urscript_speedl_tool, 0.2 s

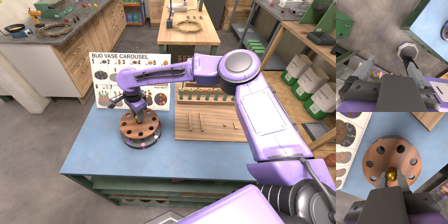R -135 517 410, -1 100 0, 68 0 -74, 30. L -543 193 49, 0 100 0, 92 0 38, 94. Base. Head -23 50. Camera 635, 0 76 65, 100 0 0

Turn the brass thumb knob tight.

speedl(in_tool([0.000, 0.000, 0.000, 0.00, 0.00, 0.00]), a=5) # right
rq_move(145) # right
speedl(in_tool([0.000, 0.000, 0.000, 0.00, 0.00, 0.00]), a=5) # left
rq_move(0) # left
set_base([0.000, 0.000, 0.00])
set_head([0.00, 0.00])
